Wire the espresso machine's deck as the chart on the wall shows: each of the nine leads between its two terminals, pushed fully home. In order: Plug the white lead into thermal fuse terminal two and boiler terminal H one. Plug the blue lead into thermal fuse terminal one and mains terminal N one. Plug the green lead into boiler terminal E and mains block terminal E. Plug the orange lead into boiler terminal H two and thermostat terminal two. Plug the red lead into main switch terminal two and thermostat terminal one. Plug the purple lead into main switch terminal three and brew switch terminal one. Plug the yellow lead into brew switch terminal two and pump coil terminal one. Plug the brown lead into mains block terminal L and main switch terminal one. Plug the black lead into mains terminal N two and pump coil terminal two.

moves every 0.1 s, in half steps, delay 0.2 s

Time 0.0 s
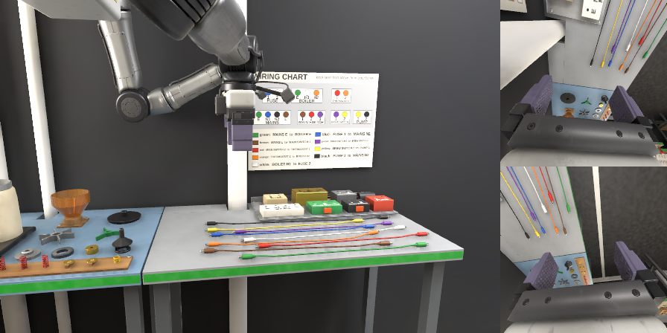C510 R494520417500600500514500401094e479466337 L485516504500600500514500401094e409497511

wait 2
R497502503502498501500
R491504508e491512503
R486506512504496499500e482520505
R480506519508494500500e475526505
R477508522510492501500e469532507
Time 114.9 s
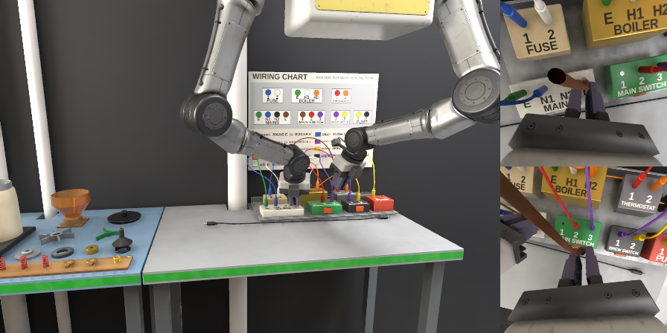C510 R572563507478588541588500548011e625493424 L538579511510587547598500480010e473503446

hold
hold
hold
hold
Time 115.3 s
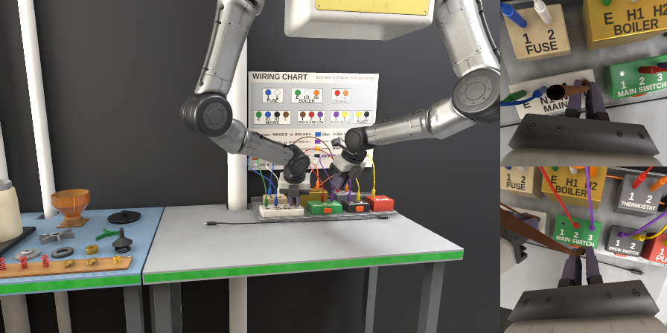C510 R572563507478588541588500548011e625493424 L538579511510587547598500480010e473503446

L499506497
L500502500497500501510
hold
hold
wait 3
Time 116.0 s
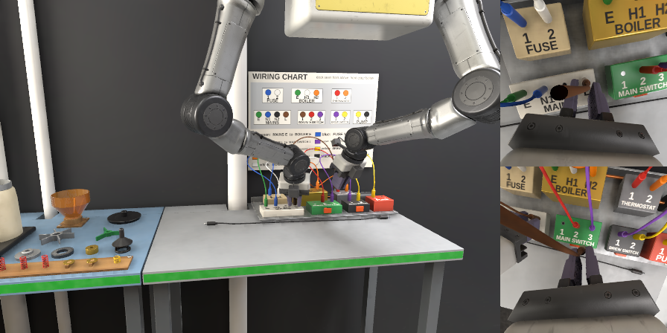C510 R572563507478588541588500548011e625493424 L538579511510588547598500480020e473504446

L499498496
L495488477
R496502499 L487474454
R478506497 L476456436e455476455
R457512497 L463440438e441466454
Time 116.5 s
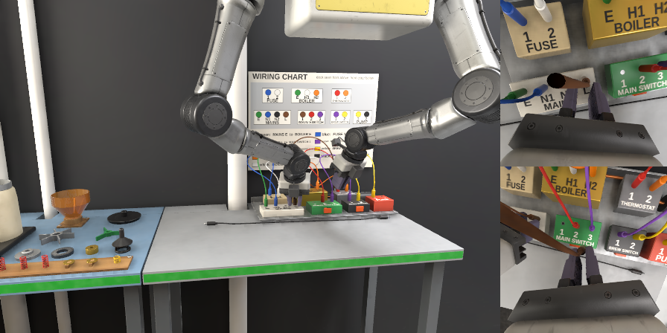C510 R573563507478588541588500548011e625493424 L538578509510588547598500480020e472503445

R435518499 L446428458e429458465
R427526500 L437422480
R444538512 L441430494
R471544525 L454446498
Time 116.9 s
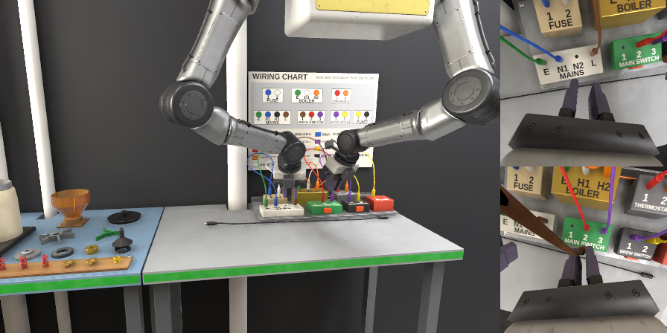C510 R565566506478588541588500548011e618494425 L530566497510588546598500480020e461496436

R492532537 L477470499
R496514539
R497502524
R500500508
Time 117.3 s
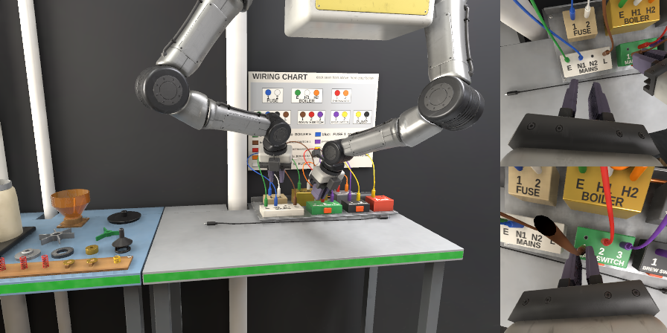C510 R557573511478588541588500548011e610498432 L521554496510588546598500480020e450489434

hold
L500500500
hold
hold
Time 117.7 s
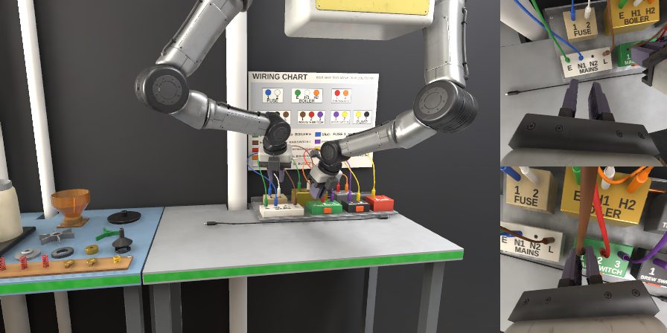C510 R556574514478588541588500548011e610499434 L521554496510588546598500480020e450489434

hold
hold
R500506500
R500512500
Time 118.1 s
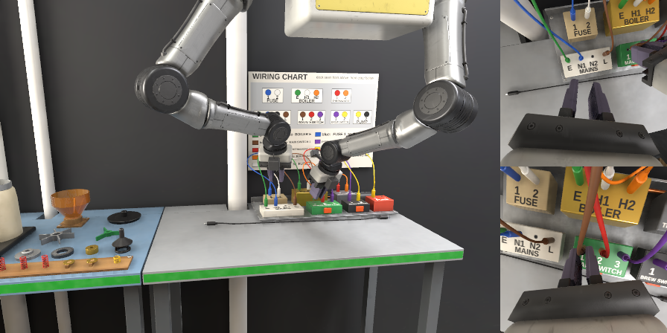C510 R556574514478588541588500548011e610499434 L521554496510588546598500480020e450489434

R500514500
R500514500
R501514496
R504518495500500500500
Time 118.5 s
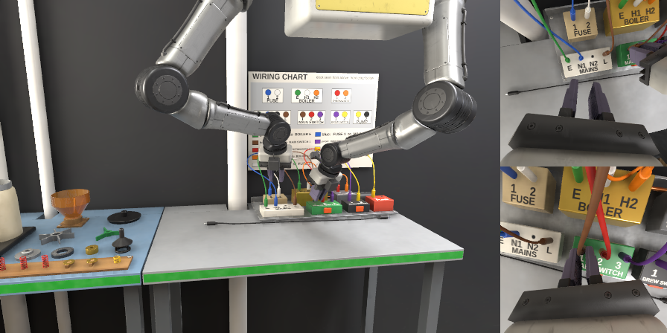C510 R556576514478588541588500548011e610499435 L521554496509588546598500480020e450489434

R504520493
R504520493
R504518495
hold
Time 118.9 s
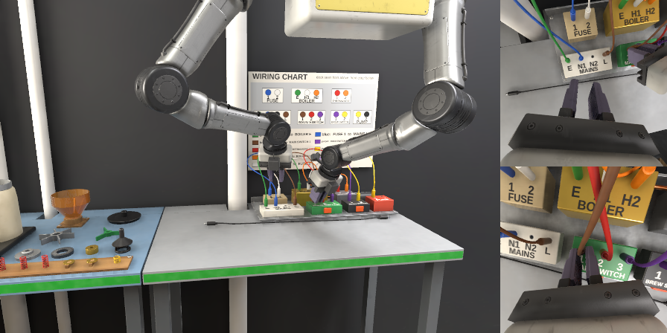C510 R556577514477587543588500548011e610499435 L521554496509588547598500480020e450489434

hold
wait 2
R501506496
R501502498497500497510
hold
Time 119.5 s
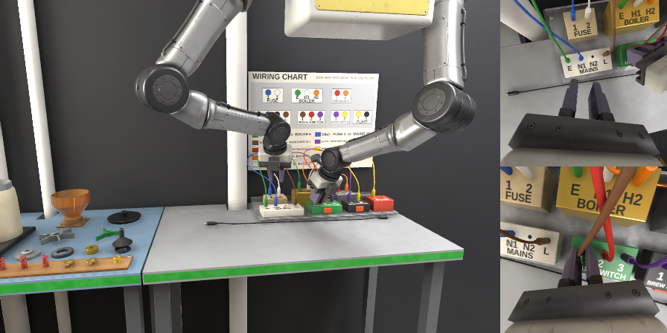C510 R556578514477588542588500548011e610500435 L521554496509588547598500480020e450489434

R501502498498500499500
hold
hold
hold
